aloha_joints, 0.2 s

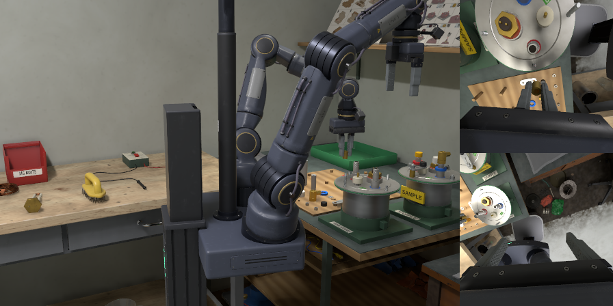R joints -18 17 16 59 -23 114 25, 413 -162 495, 0 0 -100, 0 -100 0, 110. L joints 0 18 14 103 -26 67 -66, 425 188 234, 0 1 -100, -100 3 0, 17. Torso joints 566. Base. Camera -293 -1360 655, 19 95 -25, 98 -20 -1
[-0.004, 0.312, 0.248, 1.797, -0.462, 1.169, -1.151, 0.15, -0.311, 0.296, 0.274, 1.031, -0.408, 1.994, 0.445, 1.00, 0.566, 0.000, 0.000, 0.000]

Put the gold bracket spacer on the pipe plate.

[-0.123, 0.288, 0.306, 1.793, -0.426, 1.251, -1.017, 0.01, -0.311, 0.296, 0.274, 1.031, -0.408, 1.994, 0.444, 1.00, 0.566, 0.000, 0.000, 0.000]
